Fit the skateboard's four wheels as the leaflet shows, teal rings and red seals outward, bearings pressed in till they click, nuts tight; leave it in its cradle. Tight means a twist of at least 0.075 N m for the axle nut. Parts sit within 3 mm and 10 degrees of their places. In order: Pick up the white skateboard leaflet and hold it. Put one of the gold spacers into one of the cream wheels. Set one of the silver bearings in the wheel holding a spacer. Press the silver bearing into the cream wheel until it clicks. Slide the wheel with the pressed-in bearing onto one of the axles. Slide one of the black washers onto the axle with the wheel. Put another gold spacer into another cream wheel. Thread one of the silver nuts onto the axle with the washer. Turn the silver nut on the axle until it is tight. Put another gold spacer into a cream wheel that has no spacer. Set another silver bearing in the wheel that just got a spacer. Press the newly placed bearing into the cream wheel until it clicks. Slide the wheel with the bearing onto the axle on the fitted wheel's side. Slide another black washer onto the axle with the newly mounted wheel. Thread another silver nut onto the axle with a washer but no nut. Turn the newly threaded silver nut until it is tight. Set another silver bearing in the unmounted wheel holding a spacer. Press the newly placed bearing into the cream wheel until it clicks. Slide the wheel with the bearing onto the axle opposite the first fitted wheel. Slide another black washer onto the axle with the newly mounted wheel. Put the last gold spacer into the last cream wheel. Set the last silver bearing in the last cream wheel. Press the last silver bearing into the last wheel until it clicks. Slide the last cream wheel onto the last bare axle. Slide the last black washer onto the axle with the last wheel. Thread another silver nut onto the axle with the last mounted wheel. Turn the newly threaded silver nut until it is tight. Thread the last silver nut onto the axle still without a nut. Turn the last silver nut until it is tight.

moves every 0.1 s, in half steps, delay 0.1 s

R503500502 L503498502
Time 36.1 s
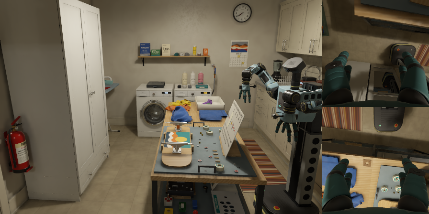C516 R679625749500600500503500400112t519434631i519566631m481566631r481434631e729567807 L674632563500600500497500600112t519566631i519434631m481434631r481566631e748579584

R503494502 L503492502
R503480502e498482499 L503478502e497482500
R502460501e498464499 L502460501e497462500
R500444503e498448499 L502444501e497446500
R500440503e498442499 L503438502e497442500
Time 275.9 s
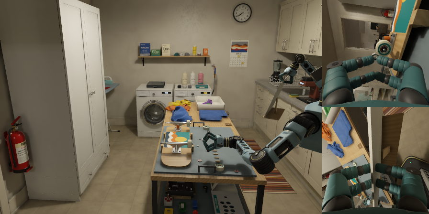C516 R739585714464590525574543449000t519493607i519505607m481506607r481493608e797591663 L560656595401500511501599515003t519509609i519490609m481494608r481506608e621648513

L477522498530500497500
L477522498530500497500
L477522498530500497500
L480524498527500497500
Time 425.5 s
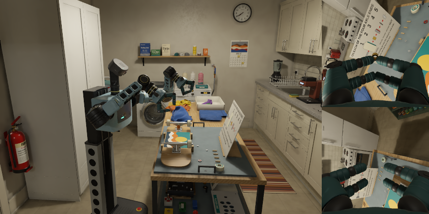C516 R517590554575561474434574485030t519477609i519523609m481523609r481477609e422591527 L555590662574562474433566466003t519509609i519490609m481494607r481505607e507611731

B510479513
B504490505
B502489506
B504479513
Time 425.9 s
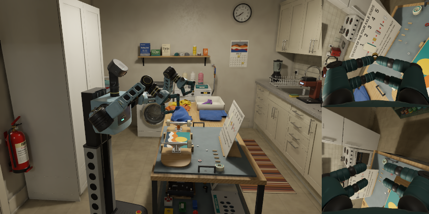C516 R520590551575561476435574483030t519477609i519523609m481523609r481477609e426591520 L555590661575561476434566464003t519509609i519490609m481494607r481505607e505611726

B508464521
B511452527
B513443531
B514439534
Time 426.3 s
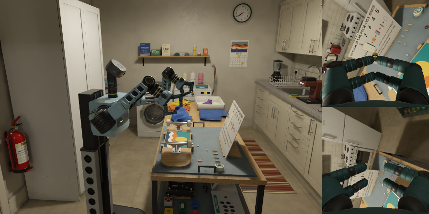C516 R525590540577561481436574478030t519477609i519523609m481523609r481477609e433591503 L552590652577562481437566459003t519509609i519490609m481494607r481505607e498610714

B513440534
B512444532
B511451528
B509461523
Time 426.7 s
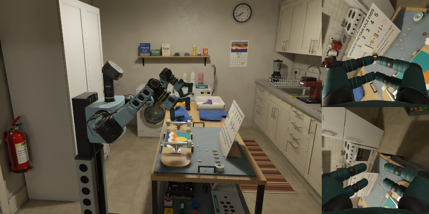C516 R532590527578561489438574473030t519477609i519523609m481523609r481477609e444591483 L549590641578561488441566454003t519509609i519490609m481494607r481505607e489611699

B506474515
B503487507
B501491505
B500483510
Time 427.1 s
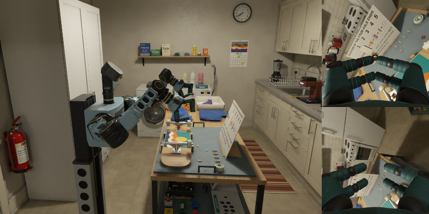C516 R535590523579561491439574471030t519477609i519523609m481523609r481477609e449591477 L549590637578561491442566452003t519509609i519490609m481494607r481505607e487611694

B500469519
B501456526
B502446531
B502440534
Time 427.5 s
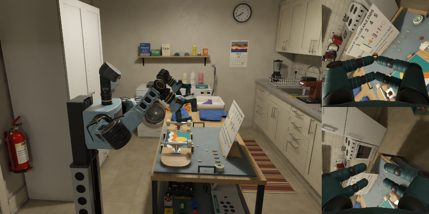C516 R538590516579561496441574467030t519477609i519523609m481523609r481477609e455591463 L544590631579561496446566448003t519509609i519490609m481494607r481505607e479610682

B502439536
B502442535
B502448531
B501457525
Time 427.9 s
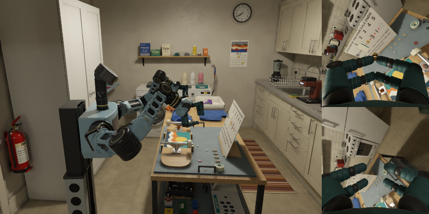C516 R544590505579561504445574461030t519477609i519523609m481523609r481477609e467591444 L538590620579561504451566443003t519509609i519490609m481494607r481505607e468611665

B501470518
B500484510
B499491506
B497486508
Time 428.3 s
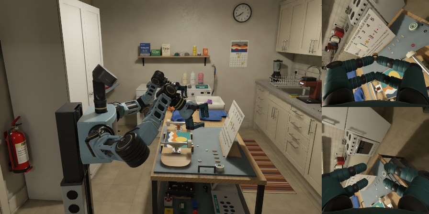C516 R547590501579561507446574459030t519477609i519523609m481523609r481477609e471591439 L537590616579561507453566442003t519509609i519490609m481494607r481505607e465611659

B495473516
B493459523
B491448529
B490441533
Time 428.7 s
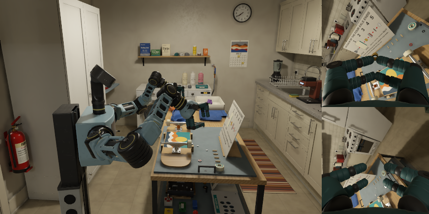C516 R547590498578561510448574456030t519477609i519523609m481523609r481477609e474591431 L532590612578561510456566439003t519509609i519490609m481494607r481505607e460610651

B490439535
B490441534
B491447531
B493456526
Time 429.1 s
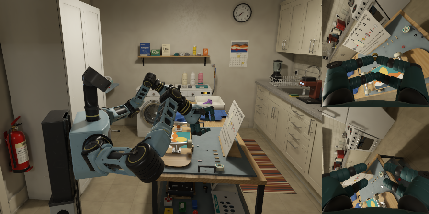C516 R550590484577561519453574451030t519477609i519523609m481523609r481477609e486591410 L523590596577561519463566435003t519509609i519490609m481494607r481505607e446611626

B495468519
B497482510
B500491505
B507488508
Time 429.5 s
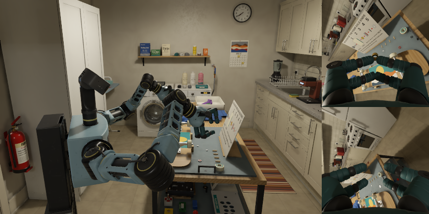C516 R552590480576561522455574450030t519477609i519523609m481523609r481477609e491591404 L521590590576561522465566434003t519509609i519490609m481494607r481505607e442611619

B515477517
B523464526
B529454532
B533449535
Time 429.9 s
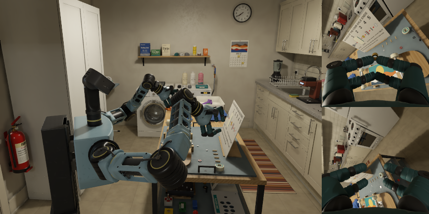C516 R564590481575561527459574446030t519477609i519523609m481523609r481477609e508591399 L525590589574561526470566431003t519509609i519490609m481494607r481505607e446611610

B534448537
B532450536
B529456532
B523465525
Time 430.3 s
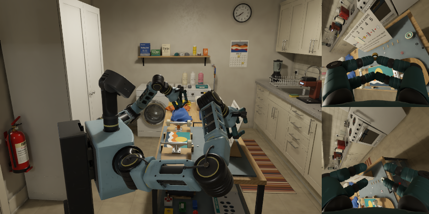C516 R585590480571561534464574443030t519477609i519523609m481523609r481477609e536591394 L535590584571562534477566429003t519509609i519490609m481494607r481505607e453611598

B515477516
B507489508
B507493506
B514487511
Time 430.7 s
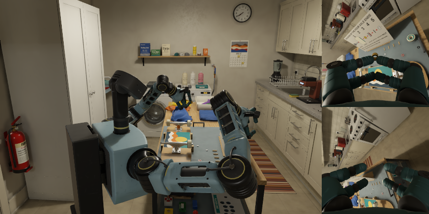C516 R591590481570561537466574442030t519477609i519523609m481523609r481477609e546591394 L538590584570561536480566428003t519509609i519490609m481494607r481505607e455611595

B525477520
B536469527
B544463532
B548459535
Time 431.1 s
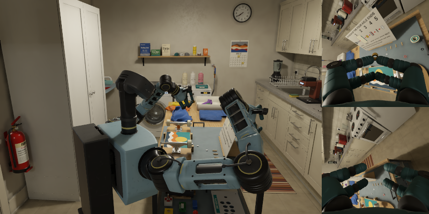C516 R603589487568561541470574440030t519477609i519523609m481523609r481477609e561591396 L545590586568561540484566427003t519509609i519490609m481494607r481505607e461611592

B548459536
B545461534
B539466530
B531473524
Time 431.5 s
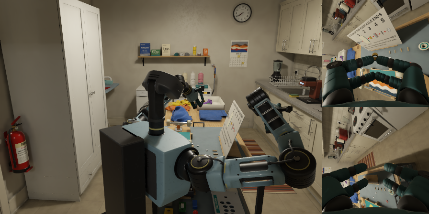C516 R629590498563561548476574437030t519477609i519523609m481523609r481477609e599591404 L560590590563562547492566425003t519509609i519490609m481494607r481505607e476611587

B521481516
B510491507
hold
hold
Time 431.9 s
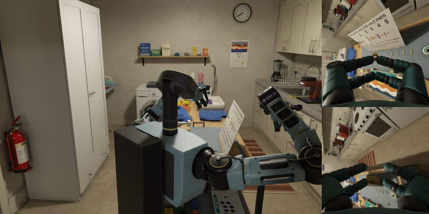C516 R636590502561561550478574436030t519477609i519523609m481523609r481477609e608591407 L564590592561562549494566425003t519509609i519490609m481494607r481505607e480611587

hold
hold
hold
hold
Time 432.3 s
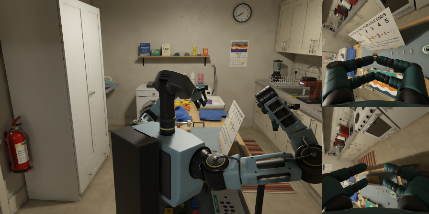C516 R634590502562561549478574436030t519477609i519523609m481523609r481477609e608591407 L562590592562561549494566425003t519509609i519490609m481494607r481505607e480611587

hold
hold
hold
hold
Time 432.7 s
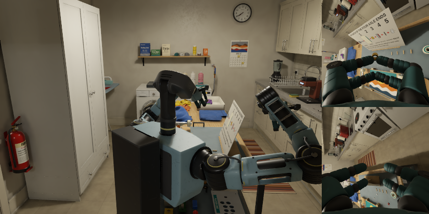C516 R634590502562561549478574436030t519477609i519523609m481523609r481477609e608591407 L562590592562561549494566425003t519509609i519490609m481494607r481505607e480611587

hold
L503516492501508506500
L508534486501520513500
L514564478502534524500
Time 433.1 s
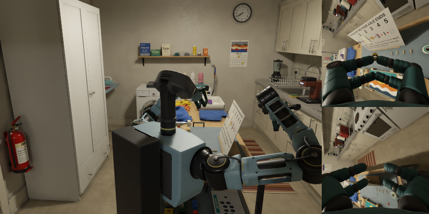C516 R635590502562561549478574436030t519477609i519523609m481523609r481477609e608591407 L563592591562563547489566426003t519509609i519490609m481494607r481505607e480611587

L521586471501546533500
L527606465502556541500
L532616462503562544500
L535622459503566547500
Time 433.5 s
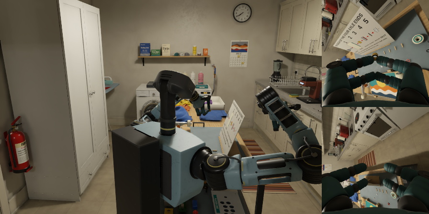C516 R635590502562561549478574436030t519477609i519523609m481523609r481477609e608591407 L568608586559575531456562435003t519509609i519490609m481494607r481505607e480616586

L534624456503566547500
L533626457502566548500
L536626457502566548500
L536626457502566548500
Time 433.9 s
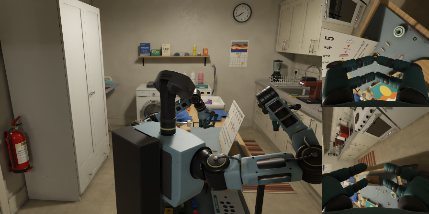C516 R635590502562561549478574436030t519477609i519523609m481523609r481477609e608591407 L573629579544589513421545459003t519509609i519490609m481494607r481505607e485621584

L536626457503566547500
L534626456503566547500
L534624456502564546500
L532614459502560541500
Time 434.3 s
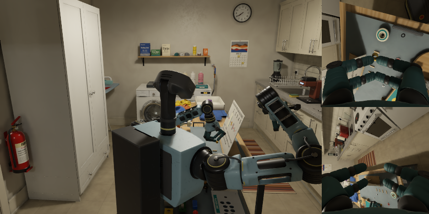C516 R635590502562561549478574436030t519477609i519523609m481523609r481477609e608591407 L579650571521598502402521494003t519509609i519490609m481494607r481505607e496624580

L529602464503554537500
L521580471503542530500
L515556479502530521500t500495497i500510492
L507532487502518511500
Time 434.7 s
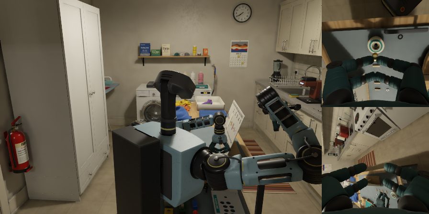C516 R635590502562561549478574436030t519477609i519523609m481523609r481477609e608591407 L583665566502600500402502520003t519509609i519490609m481494607r481505607e507626574

L502514494
hold
hold
hold
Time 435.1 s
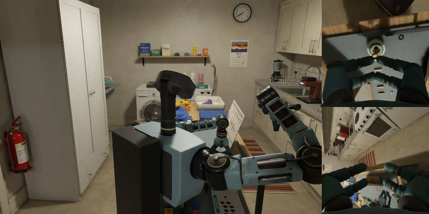C516 R635590502562561550478574436030t519477609i519523609m481523609r481477609e608591407 L584667565500600500403500524003t519510610i519491608m481494607r481505607e508626573

L497512500i500508494
L496526502
L495546504e496512499
L495554504t500493494i500507496
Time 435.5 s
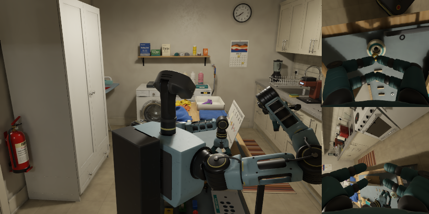C516 R635590502562561550478574436030t519477609i519523609m481523609r481477609e608591407 L584670565500600500403500524003t519510611i519491607m481494607r481505607e508627573

L495552504
L496542502
L497526500
hold
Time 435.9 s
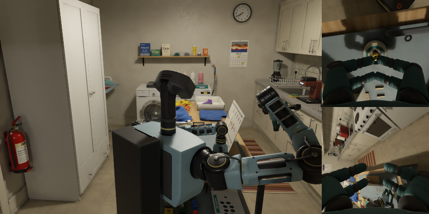C516 R635590502562561549478574436030t519477609i519523609m481523609r481477609e608591407 L583678566500600500403500524003t519510610i519491608m481494607r481505607e507630572

hold
L498500499
hold
hold
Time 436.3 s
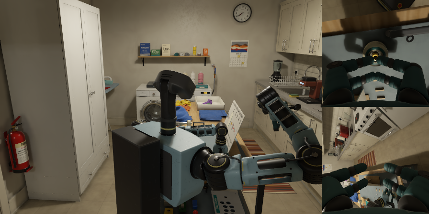C516 R635590502562561550478574436030t519477609i519523609m481523609r481477609e608591407 L583679566500600500403500524003t519509610i519490609m481494607r481505607e507630572

L497500500
L497502500
L497504500
L497506500
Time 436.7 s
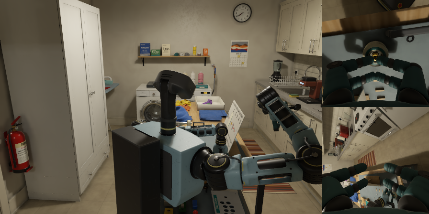C516 R635590502562561550478574436030t519477609i519523609m481523609r481477609e608591407 L583679566500600500403500524003t519509609i519490609m481494607r481505607e507630572

L498506499
L497506498
hold
hold
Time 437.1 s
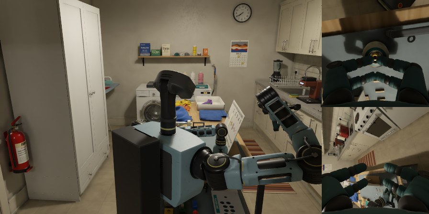C516 R635590502562561550478574436030t519477609i519523609m481523609r481477609e608591407 L583680566501600500403501524003t519509609i519490609m481494607r481505607e507631572

hold
L497502500
hold
hold
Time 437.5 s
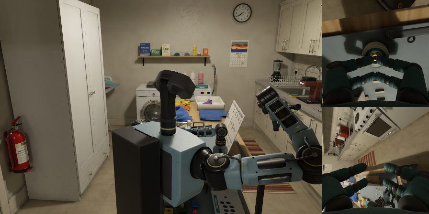C516 R635590502562561550478574436030t519477609i519523609m481523609r481477609e608591407 L583680566501600500403501524003t519509609i519490609m481494607r481505607e506631572

hold
hold
hold
L497498500
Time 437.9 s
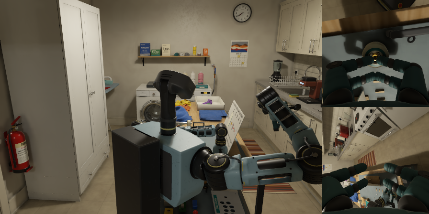C516 R635590502562561550478574436030t519477609i519523609m481523609r481477609e608591407 L583680566501600500403501524003t519509609i519490609m481494607r481505607e506631572

L497494500
hold
Lt500496497i500507496m500503498r500497498
L497498500
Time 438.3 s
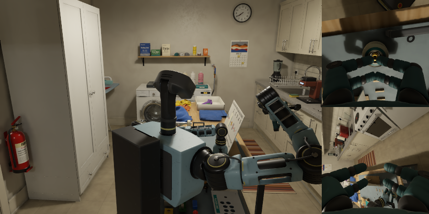C516 R635590502562561549478574436030t519477609i519523609m481523609r481477609e608591407 L583680566500600500403500524003t519509609i519490609m481494607r481506607e507631572

L497502500
L497504500t500496498
L497506500
Lt500497499i500506496m500502499r500498499
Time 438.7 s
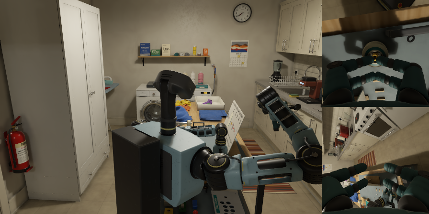C516 R635590502562561550478574436030t519477609i519523609m481523609r481477609e608591407 L583680566500600500403500524003t519509609i519490610m481494607r481506607e506631572

Lt500496497i500507495m500503498r500497498
Lm500504498
Lt500495497i500508495m500505497r500495497
Lt500494496i500509494r500495496
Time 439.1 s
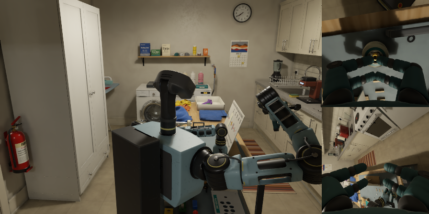C516 R635590502562561550478574436030t519477609i519523609m481523609r481477609e608591407 L583680566500600500403500524003t519509609i519490609m481494607r481506608e506631572

Lm500505496r500494496
hold
hold
hold
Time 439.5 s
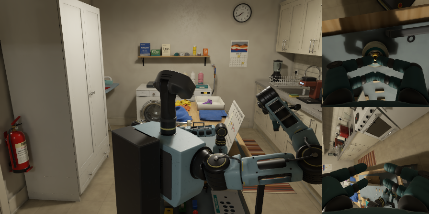C516 R635590502562561550478574436030t519477609i519523609m481523609r481477609e608591407 L583680566500600500403500524003t519509609i519490609m481494607r481505608e506631572

hold
hold
hold
hold
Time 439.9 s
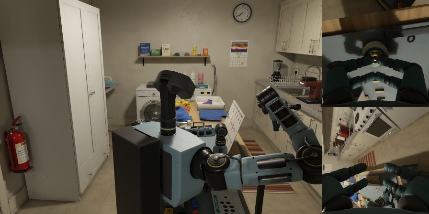C516 R635590502562561550478574436030t519477609i519523609m481523609r481477609e608591407 L583680566500600500403500524003t519509609i519490609m481494607r481505608e506631572

L497500500
hold
hold
hold
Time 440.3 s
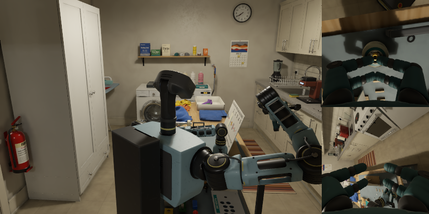C516 R635590502562561550478574436030t519477609i519523609m481523609r481477609e608591407 L583680566500600500403500524003t519509609i519490609m481494607r481505608e506631572

hold
hold
hold
Lm500504496r500495496
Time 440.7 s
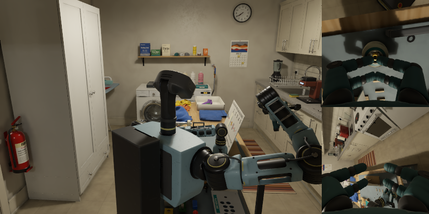C516 R635590502562561550478574436030t519477609i519523609m481523609r481477609e608591407 L583680566500600500403500524003t519509609i519490609m481494607r481505608e506631572

Lt500496497i500507495m500503497r500497497
Lt500499499i500502499m500500499r500500499
Lt500501500i500499500m500497500r500503500
Lt500504500i500496500m500495500r500505500
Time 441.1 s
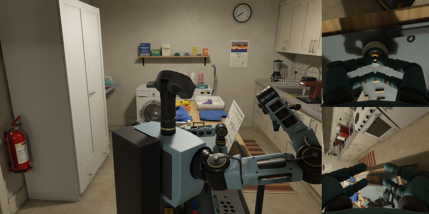C516 R635590502562561550478574436030t519477609i519523609m481523609r481477609e608591407 L583680566500600500403500524003t519509609i519490609m481493607r481506607e506631572

Lt500506500i500494500m500492500r500508500
Lt500513500i500487500m500488501r500513501
Lt500513500i500486500
Lt500512501i500487500m500493501
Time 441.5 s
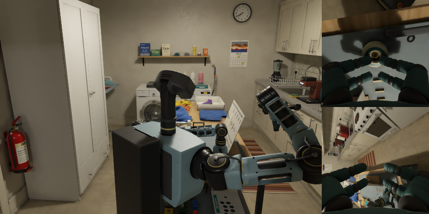C516 R635590502562561550478574436030t519477609i519523609m481523609r481477609e608591407 L583680566500600500403500524021t519519608i519482608m481483608r481517608e506631572

Lt500508501i500490501m500497501r500503501
Lt500504501i500496501
L498500499t500497500i500504500m500504499r500496499
Lt500494498i500508498m500507497r500493497
